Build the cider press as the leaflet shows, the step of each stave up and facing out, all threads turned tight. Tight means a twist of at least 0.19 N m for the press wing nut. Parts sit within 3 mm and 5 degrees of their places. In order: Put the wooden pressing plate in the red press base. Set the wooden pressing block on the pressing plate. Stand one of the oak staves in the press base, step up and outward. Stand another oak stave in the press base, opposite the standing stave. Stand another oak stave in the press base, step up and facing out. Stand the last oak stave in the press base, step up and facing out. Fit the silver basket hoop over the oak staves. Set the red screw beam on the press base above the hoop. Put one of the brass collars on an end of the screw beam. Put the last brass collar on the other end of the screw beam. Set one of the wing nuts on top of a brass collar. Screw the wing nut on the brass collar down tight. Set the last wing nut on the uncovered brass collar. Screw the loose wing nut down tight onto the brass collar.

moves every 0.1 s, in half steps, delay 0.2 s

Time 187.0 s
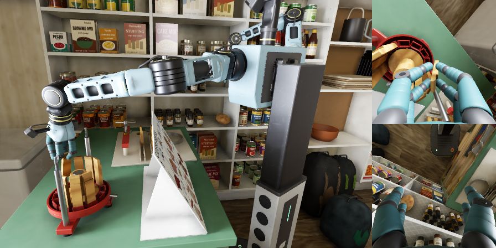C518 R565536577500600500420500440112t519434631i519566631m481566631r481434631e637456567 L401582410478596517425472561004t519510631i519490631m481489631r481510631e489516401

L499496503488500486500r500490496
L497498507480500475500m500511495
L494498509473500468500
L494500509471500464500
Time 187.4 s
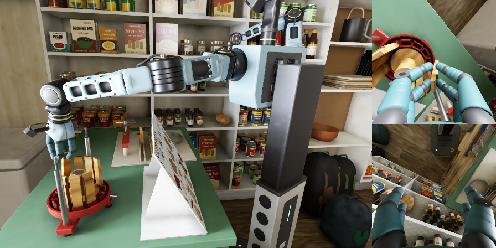C518 R565536576500600500420500440112t519434631i519566631m481566631r481434631e637456567 L401582410482598514424478561004t519510631i519490631m481489631r481510631e487515402

L494498509470500467500
L497496507476500475500
L501494504485500486500
hold
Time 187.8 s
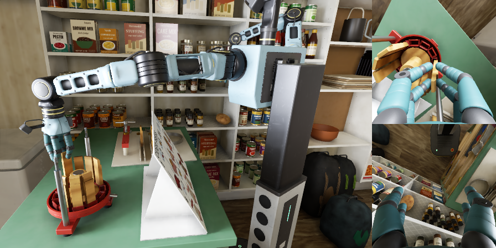C518 R565536577500600500420500440112t519434631i519566631m481566631r481434631e637456567 L400583411502600498422503563004t519510631i519490631m481490631r481510631e476513414

hold
hold
hold
hold
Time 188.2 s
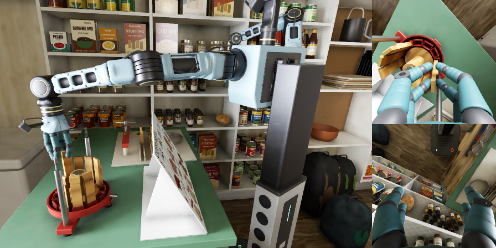C518 R565536577500600500420500440112t519434631i519566631m481566631r481434631e637456567 L400582411506600494423509563004t519510631i519490631m481490631r481510631e472512420

L504498499502500503500
L508498497505502507500r500489496
hold
hold
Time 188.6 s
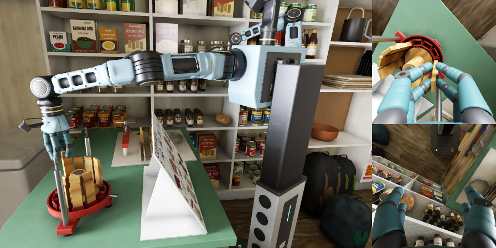C518 R565536577500600500420500440112t519434631i519566631m481566631r481434631e637456567 L400582411506600494423508563004t519510631i519490631m481490631r481510631e472512420

hold
L503498501501500502500
hold
Lr500489495
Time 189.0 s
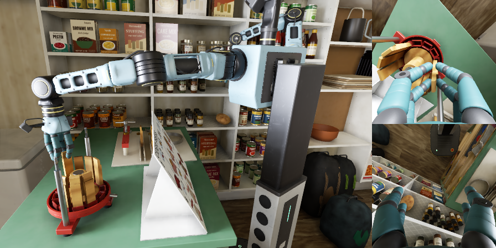C518 R565536576500600500420500440112t519434631i519566631m481566631r481434631e637456567 L400582411503600495423506564004t519510631i519490631m481490631r481510631e474512417

hold
hold
L504496499503500501500
L503496501505500504500
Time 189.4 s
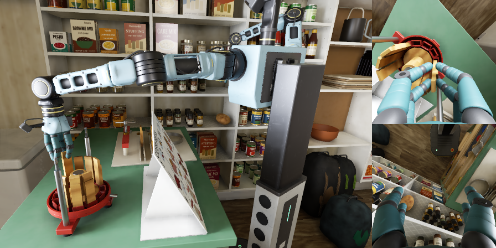C518 R565536577500600500420500440112t519434631i519566631m481566631r481434631e637456567 L400582411503600496423505564004t519510631i519490631m481490631r481510631e474512416

L503496501
hold
hold
hold
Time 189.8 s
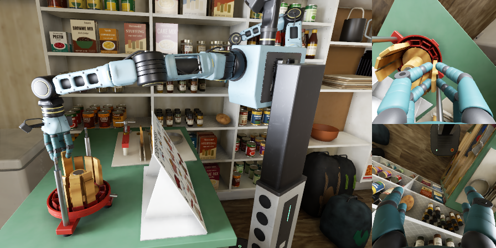C518 R565536577500600500420500440112t519434631i519566631m481566631r481434631e637456567 L400582411502600498423503564004t519510631i519490631m481490631r481510631e475512415

L504506499
L504514499
L504518499500498500500r500488495
L503518501
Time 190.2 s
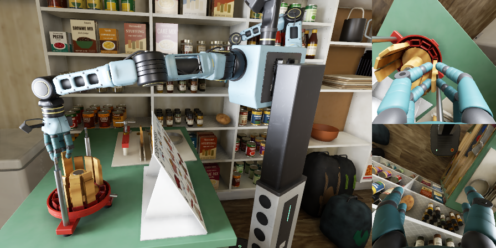C518 R565536577500600500420500440112t519434631i519566631m481566631r481434631e637456567 L400583411502600498423503564004t519510631i519490631m481490631r481510631e475513415

L504512499m500511495r500488494
L504506499
hold
hold
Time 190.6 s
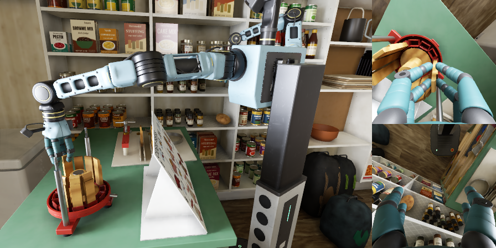C518 R565536577500600500420500440112t519434631i519566631m481566631r481434631e637456567 L400586411502600498422503563004t519510631i519490631m481490631r481510631e474513416

hold
L503504501
L503510501
L503516501
L503516501
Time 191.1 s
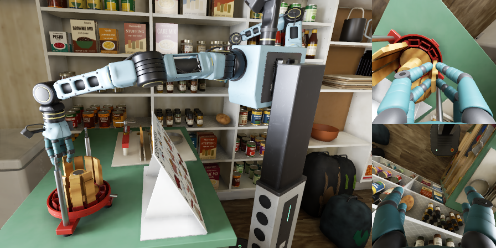C518 R565536577500600500420500440112t519434631i519566631m481566631r481434631e637456567 L400587411502600498422503563004t519510631i519490631m481490631r481510631e474513416

L504510499
hold
hold
hold
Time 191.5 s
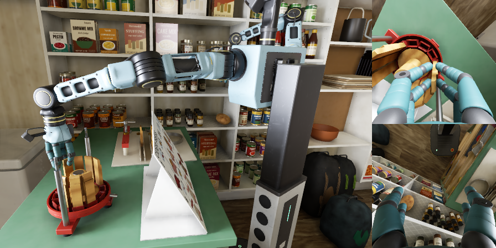C518 R565536577500600500420500440112t519434631i519566631m481566631r481434631e637456567 L400589411502600498422503563004t519510631i519490631m481490631r481510631e473513418

hold
L503498501t500506500i500494500m500505497r500494496
Lt500508500i500492500m500502497r500497496
Lt500506500m500501497r500499496
Lm500500498r500499497
